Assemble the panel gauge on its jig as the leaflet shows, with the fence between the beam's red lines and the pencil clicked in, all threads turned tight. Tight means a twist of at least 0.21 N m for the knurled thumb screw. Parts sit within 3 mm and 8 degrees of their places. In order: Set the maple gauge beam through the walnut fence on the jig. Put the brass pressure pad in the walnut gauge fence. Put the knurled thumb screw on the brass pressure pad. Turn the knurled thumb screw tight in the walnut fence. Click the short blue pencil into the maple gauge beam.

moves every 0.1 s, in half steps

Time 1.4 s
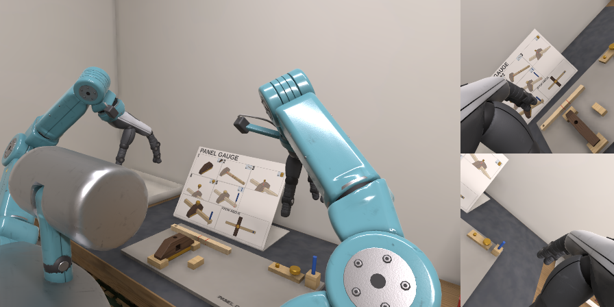C513 R537554395500600500568500573096t515488623i521606624m504606625e538547319 L442556460500600500432500427096t515512623i521394624m504394625e372554458

hold
R500496500 L500496500
R498486498e504500508 L498488498e508498506
R496476496e506494514 L496476496e514490508
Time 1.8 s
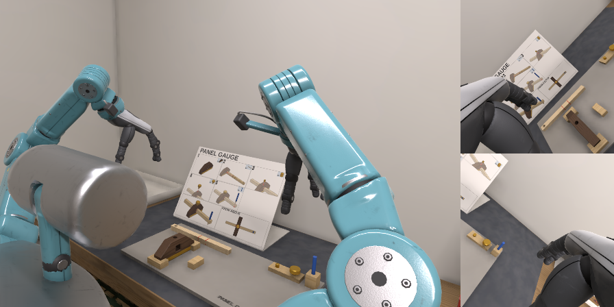C513 R536552395500600500568500573096t515488623i521606624m504606625e539547320 L442554460500600500432500427096t515512623i521394624m504394625e372553458

R496466498e502484512 L498466496e512480504
R498458498e496474512 L498458498e512470500
R500448498500500498500e494470512 L498450500502500500500e514466498
R500448500e492466512 L500448500e512462496
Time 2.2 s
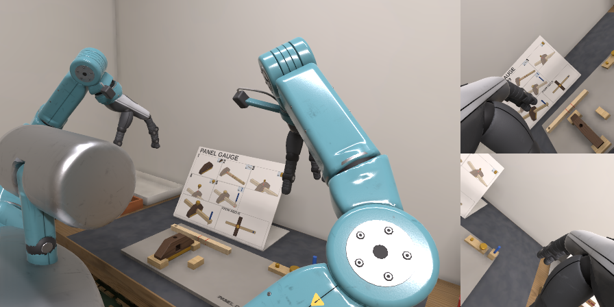C513 R536544394501600500568499573096t515488623i521606624m504606625e538542323 L441545459501600501432501427096t515512623i521394624m504394625e375547459

R500452500e490464508 L500450498e508460494
R500456500e492466504 L500456500e504462494
R500454500e490464504 L500456500e504462494
R500458500e492464502 L500458500e502464494
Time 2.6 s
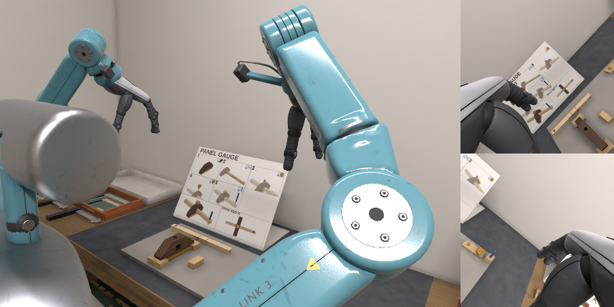C513 R536532394501600500568499573096t515488623i521606624m504606625e536533324 L441534459500600501432501427096t515512623i521394624m504394625e377539457

R500456500e490464504 L500456500e504462494
R500458500e492464504 L502458500e504464494
R500460502e492464502 L502458500e502462494
R500456502e490462504 L500456500e502460492
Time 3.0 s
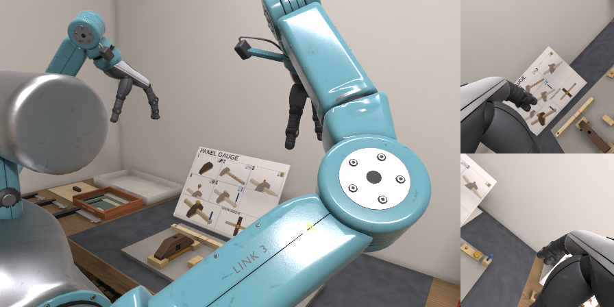C513 R536523394501600500568499573096t515488623i521606624m504606625e534526325 L442524459500600501432501427096t515512623i521394624m504394625e378530456

R500454500e490462504 L500456500e502460492
R500458500e492464504 L500458502e500462494
R502458502e492464504 L502458502e500460494
R502456502e490462506 L502456500e500458492
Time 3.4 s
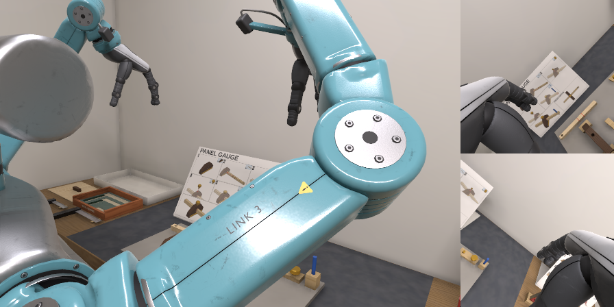C513 R536513394501600500568499573096t515488623i521606624m504606625e531517326 L442515459500600501432501427096t515512623i521394624m504394625e378521454

R502460502e492466506 L502458502e500460492
R502462500e494468506 L502460502e500462494
R502462502500500502500e494468506 L502462502498500500500e500462494
R502466502e496470506 L500466500e498464496
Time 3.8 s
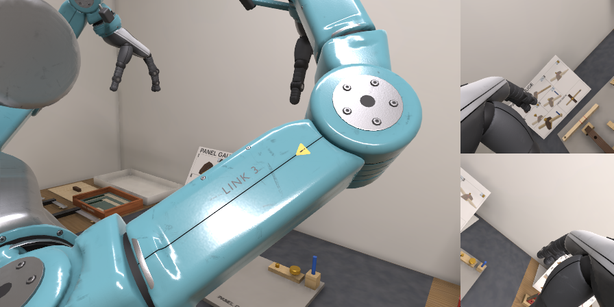C513 R536505395500600500568500573096t515488623i521606624m504606625e530510327 L442506459500600500432500427096t515512623i521394624m504394625e378513453

R500476502e498480508 L500476502e496472498
R500486502e500494510 L502486502e498484498
R502496502e500502510
Re500504504 L502498502
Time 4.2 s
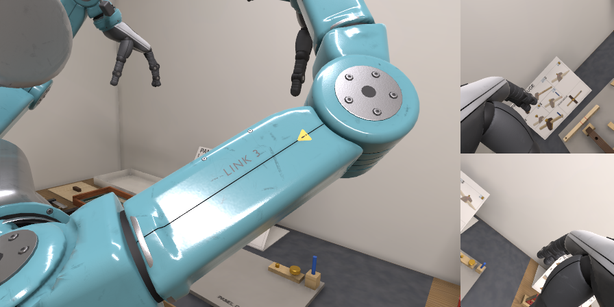C513 R537503395500600500568500573096t515488623i521606624m504606625e530508329 L442504460500600500432500427096t515512623i521394624m504394625e378509453

hold
hold
hold
B501501500
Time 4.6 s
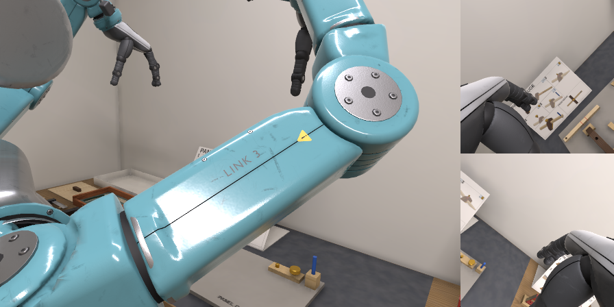C513 R537502395500600500568500573096t515488623i521606624m504606625e529508329 L442504460500600500432500427096t515512623i521394624m504394625e378509453

B504507502
B510518504
B516529507
B521539509
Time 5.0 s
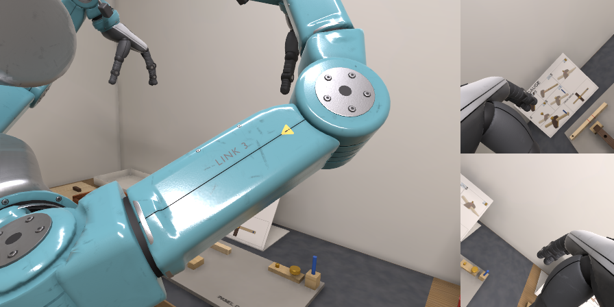C513 R532502407500600500567500574096t515488623i521606624m504606625e527508339 L437504470500600500433500426096t515512623i521394624m504394625e374509460

B525546511
B528551512
B529553512
R500500502 B529554512
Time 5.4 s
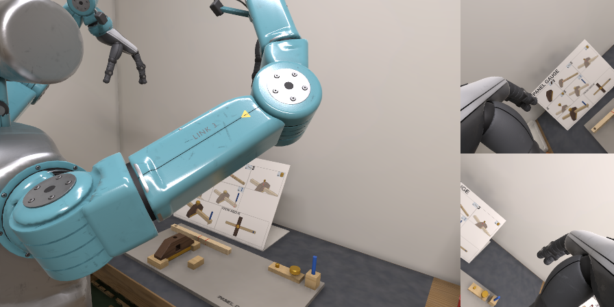C513 R521502436500600500564500577096t515488623i521606624m504606625e519508367 L423504496500600500436500423096t515512623i521394624m504394625e361509482

B527551512
B525546511
B522539509
B517531507
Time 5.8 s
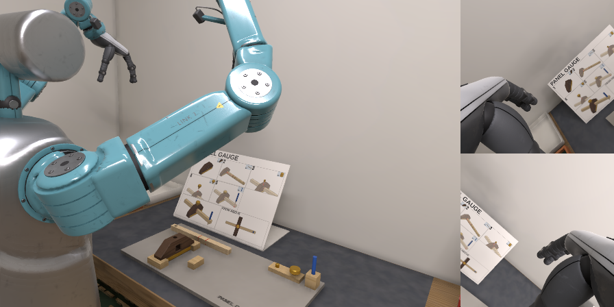C513 R510503461500600500562500579096t515488623i521606624m504606625e510508393 L411504518501600500438500421096t515512623i521394624m504394625e348509503

B511521505
B505510503
hold
hold
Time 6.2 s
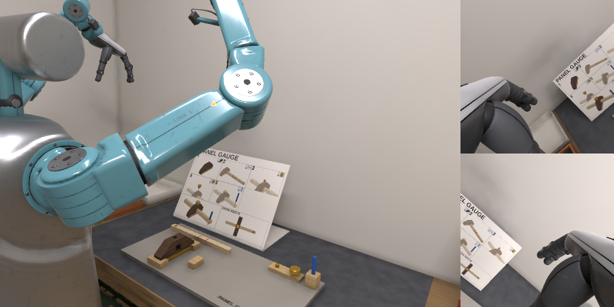C513 R508502466500600500561500579096t515488623i521606624m504606625e507508400 L408504522501600500439500421096t515512623i521394624m504394625e345509509

hold
hold
hold
hold
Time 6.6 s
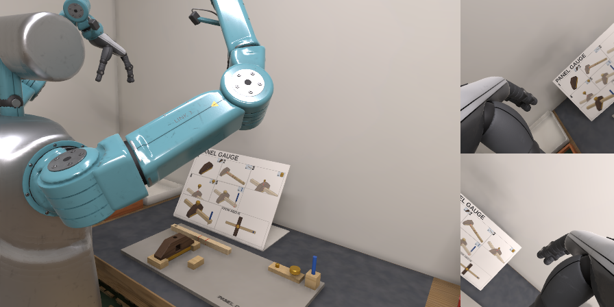C513 R508502466500600500561500579096t515488623i521606624m504606625e507508400 L408504522500600500439500421096t515512623i521394624m504394625e345509508

hold
R496514506t500504501i500497501m500496500e504504494 L484500497e482498497
R490532514t500509501i500491501m500491500e510508490 L464500497e460496491
R481552521t500511501i500489501m500488500e514514486 L448500494e444494486
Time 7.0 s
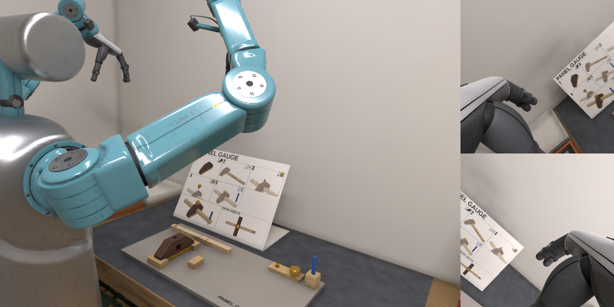C513 R507507468500600500561500579091t515494624i521599626m504600625e508509399 L403504521500600500439500421096t515512623i521394624m504394625e341508508

R475568527t500512500i500488500m500488500e516516487 L444500492e439494482
R473584533t500512500i500489500m500488500e514514486 L452498492e447494482
R473592535t500512500i500489500m500488500e512518492 L464500495e464496487
R471594535t500514500i500489500m500488500e510530506 L482500497e480498491
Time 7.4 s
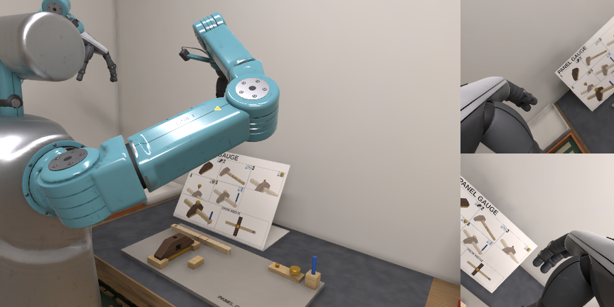C513 R501525475500600500561500579062t515508624i521585626m504585625e511512397 L394504520500600500439500421096t515512623i521394624m504394625e329508505

R471592537t500513500i500489500m500488500e507540518
R469592537t500511500i500488500m500488500e505544522
R469592537t500509500i500489500m500490500e501544528
R469592537t500505499i500495499m500498499e499542526
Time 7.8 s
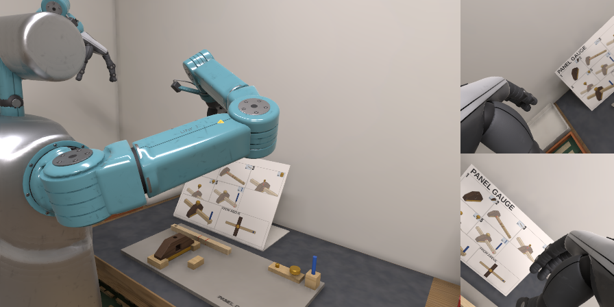C513 R494545483500600500561500579035t515522624i521571626m504572625e512521401 L394504520500600500439500421096t515512623i521394624m504394625e329507504

R469592537t500499500i500498500m500498500e495538526
R471594537t500502500i500499500m500498500
R471592537t501508499i500493499m500496500
R469592535t500501500i500499500m500498500
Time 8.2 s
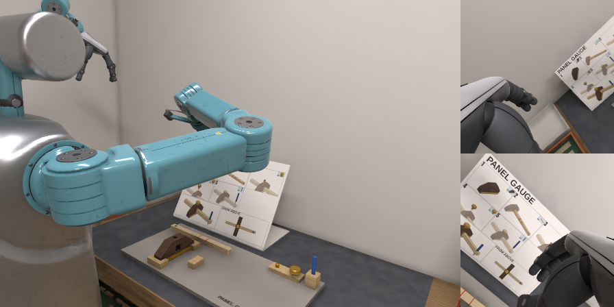C513 R488565491500600500561500579027t516526624i521567625m504569625e510530408 L394504520500600500439500421096t515512623i521394624m504394625e329507504

R469592535t500504499i500497499m500498499
R469592537t499498500i500503500m500501500
R469592537i500502500m500501500
R471592537t500498501i500502501m500501501
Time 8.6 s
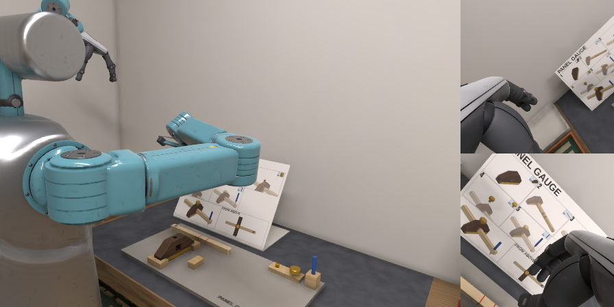C513 R481585499500600500561500579029t515525624i521569625m504570625e505541415 L394504520500600500439500421096t515512623i521394624m504394625e329507504

R471592535
R471594535
R473596533
R479592525
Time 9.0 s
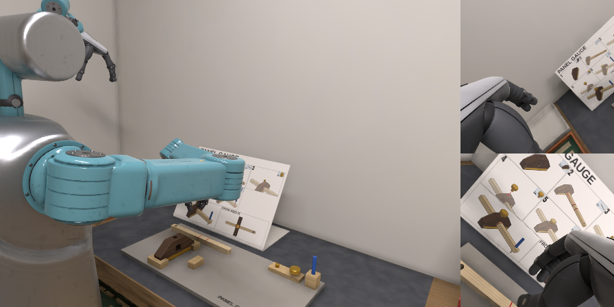C513 R475606506500600500561500579030t515524624i521569626m504570626e498552422 L394504520500600500439500421096t515512623i521394624m504394625e329507504

R485586516e476542513
R492570508e482530507 L500500500
R498550504
R498526502
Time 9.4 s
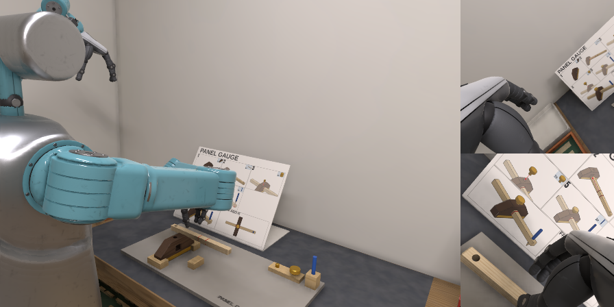C513 R473618508500600500561500579030t515524625i521569626m504570626e494559424 L394504520500600500439500421096t515512623i521394624m504394625e328507504

hold
hold
hold
hold
R502514500
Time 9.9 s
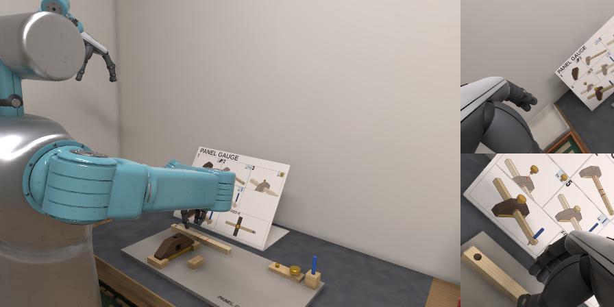C513 R473620508500600500561500579030t515524625i521569626m504570626e493560424 L394504520500600500439500421096t515512623i521394624m504394625e328507504

R502528498
R500536498
R498536500t500504500i500497500m500497500
R498532500t500506500i500494500m500494500
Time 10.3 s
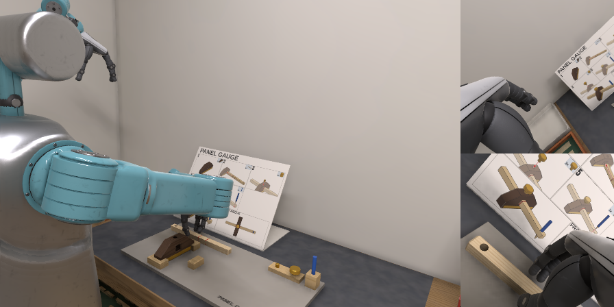C513 R473627507500600500561500579027t515526625i521568626m504568626e492564424 L394504520500600500439500421096t515512623i521394624m504394625e328507504

R500522500
R500512500t500505500i500494500m500494500
Rt500504500i500494500m500494500
Rt500504500i500494500m500494500
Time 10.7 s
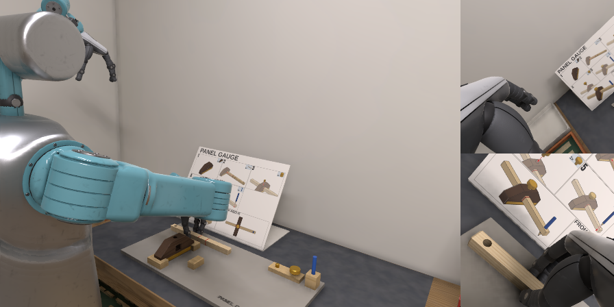C513 R473630507500600500561500579016t515531625i521562626m504562626e491565423 L394504520500600500439500421096t515512623i521394624m504394625e328507504

Rt500501499i500498499m500499499
Rt501510497i500494498m500498498
Rt502520493i499489495m500495497
R500496500t502525491i499486494m500493497
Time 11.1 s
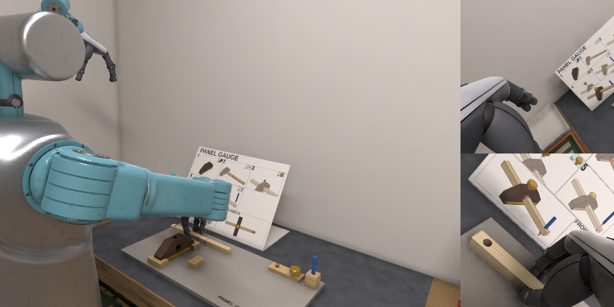C513 R473630507500600500561500579013t516532624i521560625m504561625e491565423 L394504520500600500439500421096t515512623i521394624m504394625e328507504

R500482500t502523491i499485494
R500466500m501492497
R500450500t502522492
R502440498500498500500e516464501
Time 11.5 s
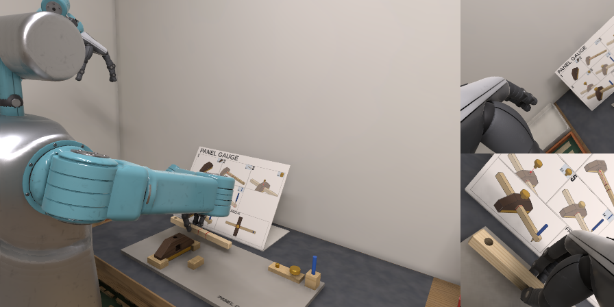C513 R473621507500600500561500579012t515533624i521560625m505561625e493563423 L394504520500600500439500421096t515512623i521394624m504394625e328507504

R506440486500492500500e528462491
R515452470498482500500
R530474445498466500500
R541492421500452500500
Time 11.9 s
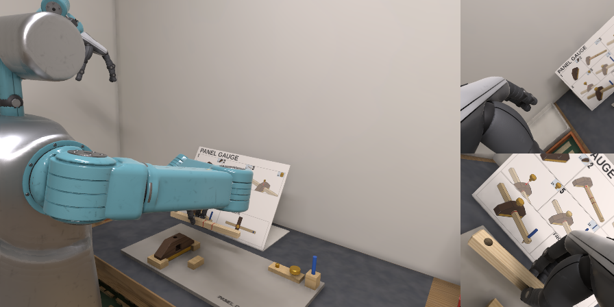C513 R478613499500600500545500589012t515533624i521560625m505561625e502556417 L394504520500600500439500421096t515512623i521394624m504394625e328507504

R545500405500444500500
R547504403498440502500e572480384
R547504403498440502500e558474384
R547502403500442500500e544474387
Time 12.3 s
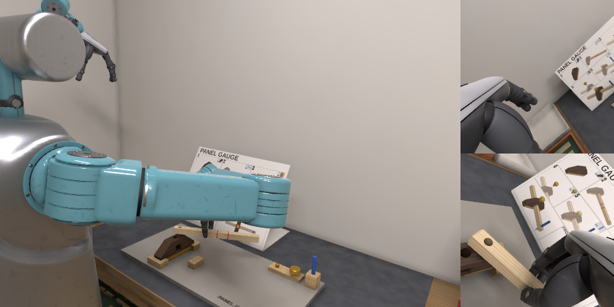C513 R488613478500600500504500600012t515533624i521560625m505561625e518553392 L394504520500600500439500421096t515512623i521394624m504394625e329507504

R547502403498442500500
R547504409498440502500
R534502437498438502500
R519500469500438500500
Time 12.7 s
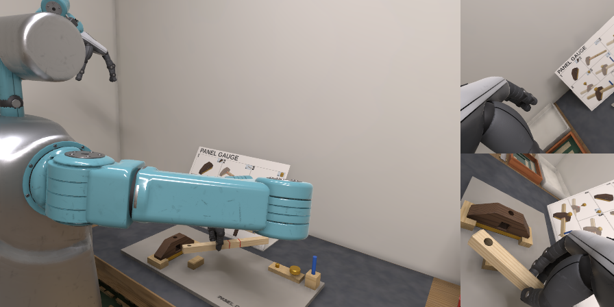C513 R496614462501600500460500592012t515533624i521560625m505561625e523549373 L394504520500600500439500421096t515512623i521394624m504394625e329507504

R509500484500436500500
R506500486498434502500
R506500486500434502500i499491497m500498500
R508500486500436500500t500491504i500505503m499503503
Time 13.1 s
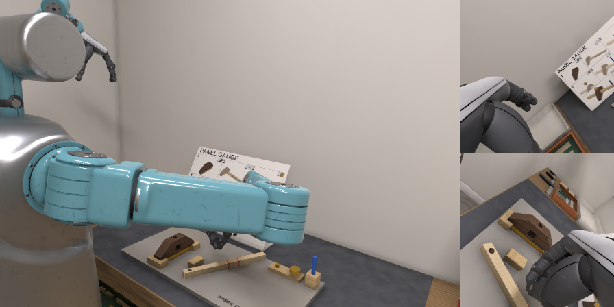C513 R497613459500600500422500563000t515545621i520553623m505554623e522551376 L394504520500600500439500421096t515512623i521394624m504394625e329507504

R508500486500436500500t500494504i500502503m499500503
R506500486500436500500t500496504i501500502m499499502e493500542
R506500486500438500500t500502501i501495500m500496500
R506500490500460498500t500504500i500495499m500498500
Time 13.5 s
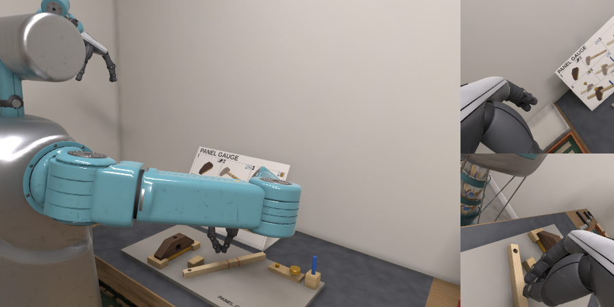C513 R499613456499600501403499523000t515540625i521553626m504552625e520553384 L394504520500600500439500421096t515512623i521394624m504394625e329507504

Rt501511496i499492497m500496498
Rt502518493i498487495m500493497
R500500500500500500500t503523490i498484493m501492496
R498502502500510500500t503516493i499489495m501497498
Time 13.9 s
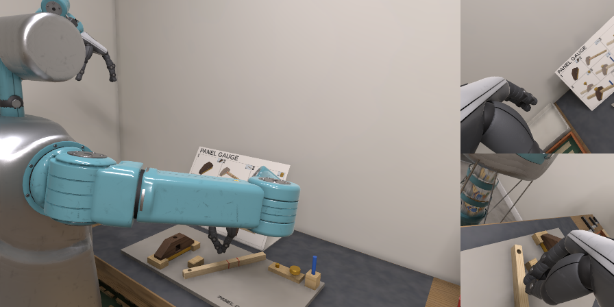C513 R499613456500600501402500521000t514545623i524549625m504549624e520553385 L394504520500600500439500421096t515512623i521394624m504394625e329507504

R496506506500524500500t502499498i500507500m500509500
R496508506500532500500t500482501i497518501m499517502
R498508506500536500500t501479501i500518501m500514501
R496508506500536500500t500481502i500514501m500513501
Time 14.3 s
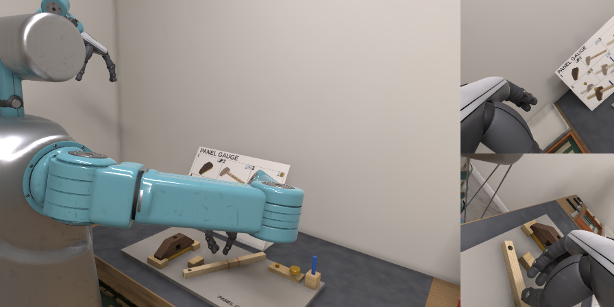C513 R498615457500600500410500544020t515530624i522566626m504565625e521553381 L394504520500600500439500421096t515512623i521394624m504394625e329507504

R496510506500534500500i500507500m500506500
R496510508500534500500
R496508508500534500500t501499501i499500500m500501500e505490482
R494508508502534500500
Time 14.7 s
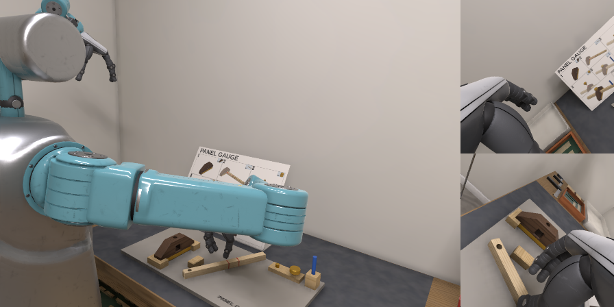C513 R497617459500600500424500565031t515524625i521570626m504569625e522553377 L394504520500600500439500421096t515512623i521394624m504394625e329508504

R496508508502534500500t500501500i500499500
R496508506500536500500
R496508506500536500500
R496508506500534500500
